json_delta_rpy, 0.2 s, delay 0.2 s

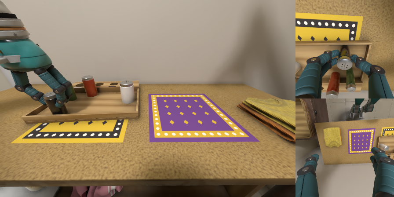R 411 -284 1225, 0 0 -100, 0 100 0, 126, tips 0 -75 146, 12 74 147, -12 74 147. L 437 262 908, 14 1 -99, 0 100 1, 29, tips 0 24 146, 12 -21 147, -12 -22 147. Base. Head 0 29. Camera 198 0 1043, 88 0 -48, 0 -100 0

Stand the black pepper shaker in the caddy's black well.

{"left": {"position": {"x": 6.1, "y": -10.0, "z": 25.0}, "grip": 0.09, "index": {"index_x": 0.0, "index_y": 1.4, "index_z": 0.1}}}
